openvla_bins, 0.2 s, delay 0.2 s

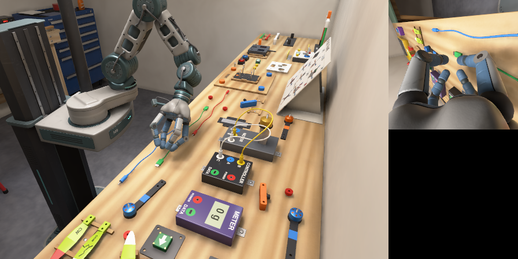R -95 52 853, -30 94 -18, 84 35 41, 32, tips 0 -27 156, 25 0 156, 0 24 156, -25 0 156. Base. Camera 570, 1 -84 -55

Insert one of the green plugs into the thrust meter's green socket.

124 139 127 128 128 128 51 128 126 130 131 128 130 128 131 130 124 128 130 128 128 128
